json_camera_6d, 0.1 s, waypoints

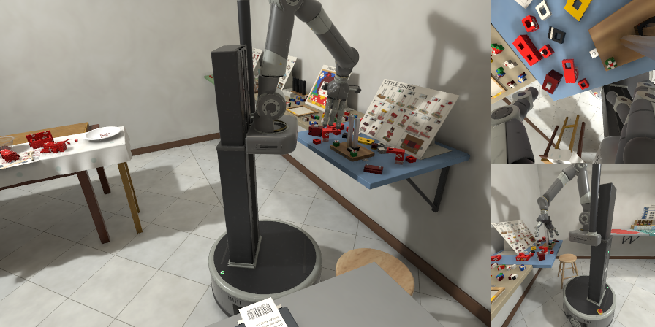R 419 -246 1510, -6 74 67, -20 65 -73, 129, tips 0 -78 176, 30 117 164, 0 75 178, -30 123 158. Base. Camera 1427, -7 -89 -45
{"arm": {"position": [0.419, -0.246, 1.510], "rotation": [0.978, 0.177, -0.111, -0.201, 0.649, -0.734], "gripper": 0.129, "thumb": [0.000, -0.078, 0.176], "index": [0.030, 0.117, 0.164], "middle": [0.000, 0.075, 0.178], "ring": [-0.030, 0.123, 0.158]}, "base": [0.000, 0.000, 0.000]}

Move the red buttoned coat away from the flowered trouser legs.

{"arm": {"position": [0.412, -0.258, 1.532], "rotation": [0.998, 0.064, -0.002, -0.043, 0.644, -0.764], "gripper": 0.129, "thumb": [0.000, -0.077, 0.176], "index": [0.030, 0.122, 0.159], "middle": [0.000, 0.075, 0.178], "ring": [-0.030, 0.124, 0.157]}, "base": [0.001, 0.000, 0.000]}
